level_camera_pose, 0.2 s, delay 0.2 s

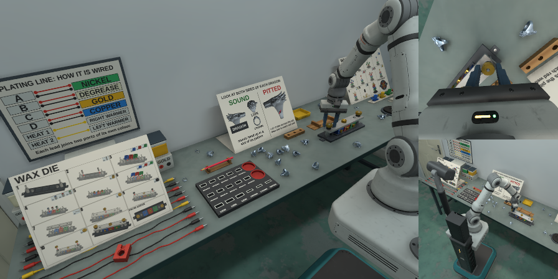R 546 588 1010, 0 100 1, -97 0 26, 35. Base. Camera 670, -5 53 85, 100 9 0
R636647503500600501403500526035 B500500500

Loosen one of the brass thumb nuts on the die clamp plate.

R636647503501600501453500588035
